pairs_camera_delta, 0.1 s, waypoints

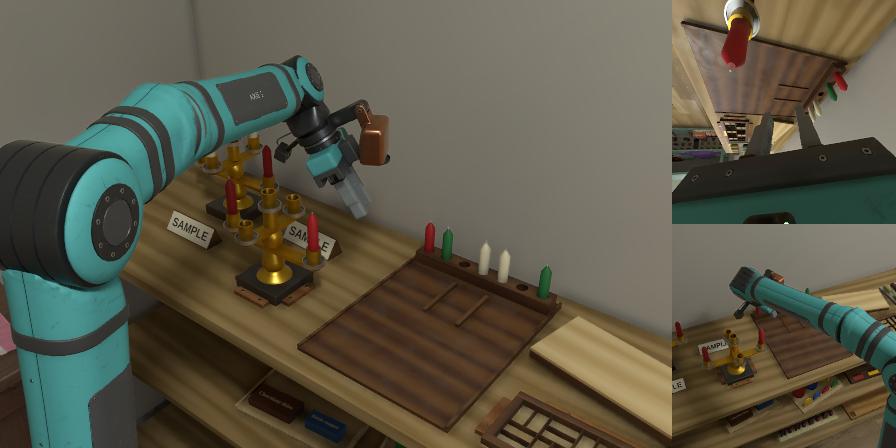R 41 -33 1197, 50 80 34, 22 -50 84, 31. Camera 782, -2 -86 -51

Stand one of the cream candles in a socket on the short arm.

position x=+45 y=+7 z=+10 rotation rx=+0.2 ry=-0.3 rz=-0.4
